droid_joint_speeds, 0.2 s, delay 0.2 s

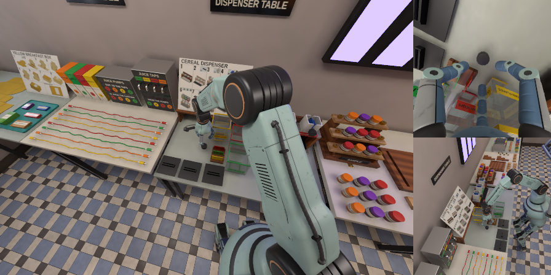R joints -20 41 88 -4 44 40, 509 188 66, -1 -1 -100, 95 -30 -1, 56, tips 0 -36 146, 31 18 146, -31 18 146. Torso joints 280. Base. Camera 45 205 720, 58 -4 -81, -7 -100 0

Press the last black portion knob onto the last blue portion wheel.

[0.01, 0.07, -0.01, 0.00, -0.06, 0.00, 0.61, 0.000, 0.000, 0.000, 0.000, 0.000, 0.000, 0.000, 0.000, 0.000, 0.000, 0.000, 0.000, 0.00]
